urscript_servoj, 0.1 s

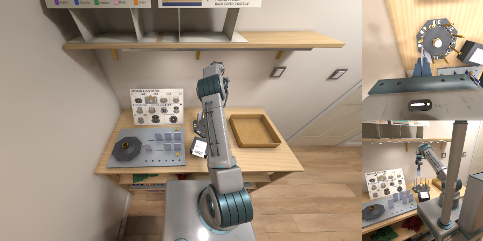R joints -9 55 -32 59 27 72 70, 717 -72 249, 0 -1 -100, -100 -1 0, 2. Torso joints 602. Base. Head -1 49. Camera 2 149 811, 66 -1 -75, -1 -100 0
servoj([-0.1556, 0.9565, -0.5667, 1.0367, 0.4717, 1.2639, 1.2159])
rq_move(250)
set_torso([0.602])
set_base([0.000, 0.000, 0.0000])
set_head([-0.0101, 0.8501])

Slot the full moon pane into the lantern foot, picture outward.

servoj([-0.1552, 0.9678, -0.5626, 1.0449, 0.4752, 1.2455, 1.2137])
rq_move(255)
set_base([0.000, 0.000, -0.0001])
set_head([-0.0101, 0.8486])
